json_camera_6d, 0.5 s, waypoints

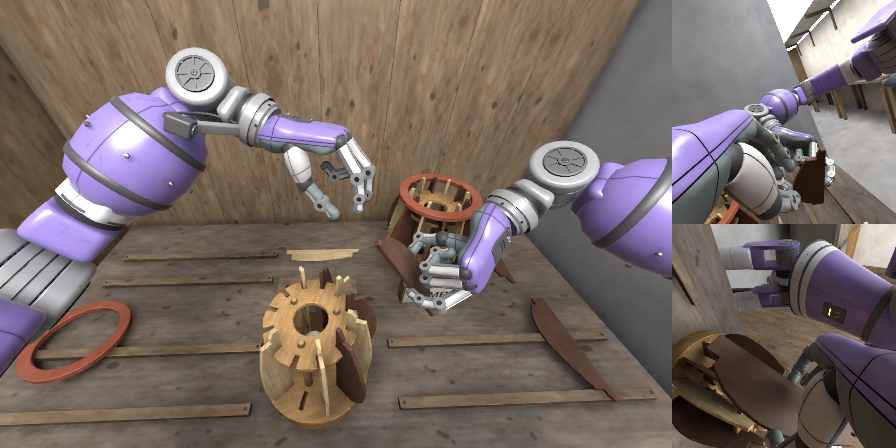R 108 70 376, -83 20 51, -18 78 -60, 36, tips 15 12 114, 15 82 115, 6 45 63, -10 42 56. L 11 -24 334, 41 85 34, -90 30 33, 20, tips 15 -29 124, 24 -65 125, 6 -64 125, -10 -40 66. Base. Camera 559, 0 -77 -64
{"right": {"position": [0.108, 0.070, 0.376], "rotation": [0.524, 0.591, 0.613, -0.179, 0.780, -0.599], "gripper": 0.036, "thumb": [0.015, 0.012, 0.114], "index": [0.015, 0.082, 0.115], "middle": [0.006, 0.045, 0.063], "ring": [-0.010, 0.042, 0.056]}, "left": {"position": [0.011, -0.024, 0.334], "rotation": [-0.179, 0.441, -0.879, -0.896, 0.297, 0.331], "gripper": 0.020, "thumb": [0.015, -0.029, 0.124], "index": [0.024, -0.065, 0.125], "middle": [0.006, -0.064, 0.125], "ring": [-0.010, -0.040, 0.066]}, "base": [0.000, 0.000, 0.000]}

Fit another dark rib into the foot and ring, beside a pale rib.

{"right": {"position": [0.108, 0.070, 0.375], "rotation": [0.523, 0.592, 0.614, -0.182, 0.781, -0.597], "gripper": 0.022, "thumb": [0.015, 0.019, 0.114], "index": [0.016, 0.074, 0.113], "middle": [0.006, 0.045, 0.063], "ring": [-0.010, 0.042, 0.056]}, "left": {"position": [0.046, -0.015, 0.302], "rotation": [-0.403, 0.381, -0.832, -0.800, 0.294, 0.523], "gripper": 0.020, "thumb": [0.015, -0.029, 0.124], "index": [0.024, -0.065, 0.125], "middle": [0.006, -0.064, 0.125], "ring": [-0.010, -0.040, 0.065]}, "base": [0.000, 0.000, 0.000]}
